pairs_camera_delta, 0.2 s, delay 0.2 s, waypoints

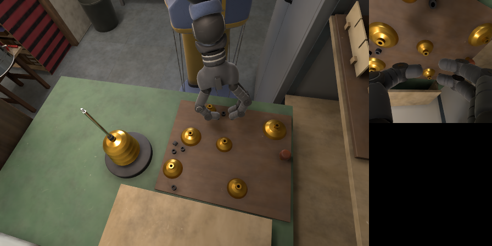R 124 -19 623, 26 78 57, 96 -17 -20, 25, tips 0 -25 159, 15 23 160, -15 23 160. Base. Camera 1624, -10 -47 -88

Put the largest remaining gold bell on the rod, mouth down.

position x=+140 y=+8 z=+11 rotation rx=+0.0 ry=-0.6 rz=-1.4 grip=-1 thumb thumb_x=+0 thumb_y=+0 thumb_z=+0 index index_x=+0 index_y=+0 index_z=+0 middle middle_x=+0 middle_y=+0 middle_z=+0 | base forward=+0 left=+0 turn_left=+0.0
